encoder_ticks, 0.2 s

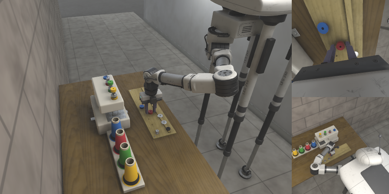R joints -65 94 104 127 96 76 28, 617 17 28, 0 0 -100, -100 1 0, 33. Torso joints 583. Base. Camera 949 869 775, -27 -77 -58, -94 33 0
1311,3117,3231,3495,3135,2916,2365,33,583,0,0,2048

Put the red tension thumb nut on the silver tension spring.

1310,3117,3231,3495,3135,2916,2364,0,583,0,0,2048
